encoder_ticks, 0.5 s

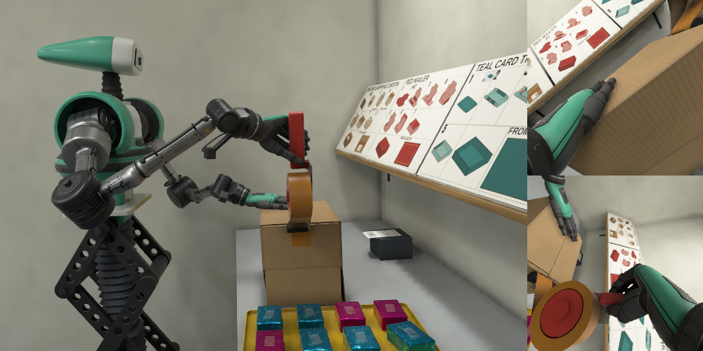R joints 14 58 11 107 95 -57 -76, 527 -343 399, 75 2 -66, 24 92 31, 18, tips 12 26 125, 21 56 123, 4 61 125, -12 59 121, -27 62 109. L joints 26 12 -58 102 -24 -64 59, 496 -69 164, 45 -10 -89, -88 14 -46, 30, tips 56 -104 74, 26 -144 96, 4 -154 101, -18 -145 97, -40 -123 85. Torso joints 366. Base. Camera 426 -1361 503, 2 99 -14, 100 -3 -6
2203,2713,2178,3263,3133,1401,1186,18,12,26,125,21,56,123,4,61,125,-12,59,121,-27,62,109,2348,2184,1389,3207,1779,1319,2718,30,56,-104,74,26,-144,96,4,-154,101,-18,-145,97,-40,-123,85,366,0,0,2048

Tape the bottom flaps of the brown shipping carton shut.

2544,2730,1806,3385,2816,1287,1404,2,28,65,109,20,52,122,5,56,124,-13,58,121,-31,58,109,2354,2177,1382,3181,1799,1319,2702,28,59,-102,75,27,-141,99,7,-149,107,-15,-140,103,-40,-125,82,366,0,0,2048
